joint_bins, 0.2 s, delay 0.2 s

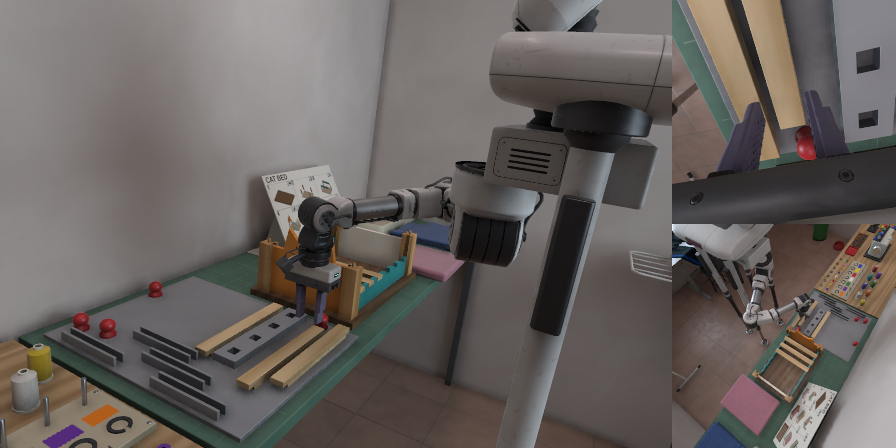R joints 72 86 -97 135 -98 88 -26, 573 -24 841, -1 0 -100, 100 -1 -1, 35. Torso joints 633. Base. Camera 100 805 1318, 44 -85 -27, -87 -48 10

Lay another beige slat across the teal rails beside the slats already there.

128 128 128 128 128 128 128 82 128 128 128 128
